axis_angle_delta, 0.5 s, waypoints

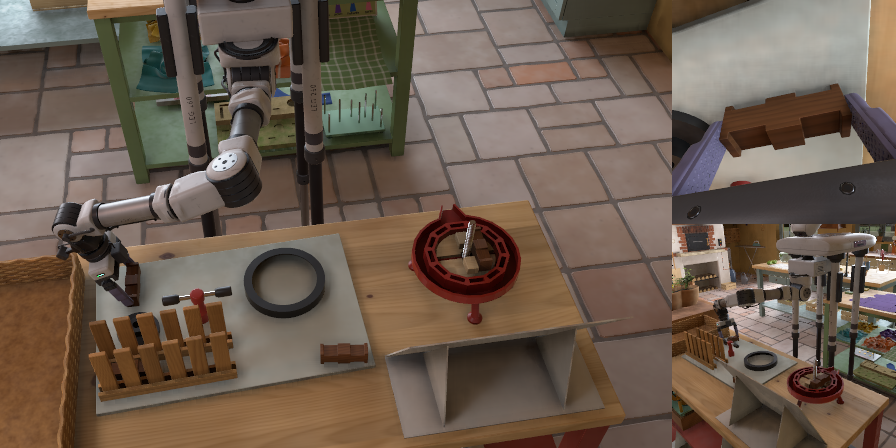R 551 -330 41, 1 33 -94, -100 3 0, 99. Base. Camera 1698 -50 1439, -66 11 -74, 16 99 0

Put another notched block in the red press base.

position: 0.2 1.5 7.3; rotation: 0.30 -0.83 0.47 0.4; gripper: 9.0
base: 0.0 0.0 0.0
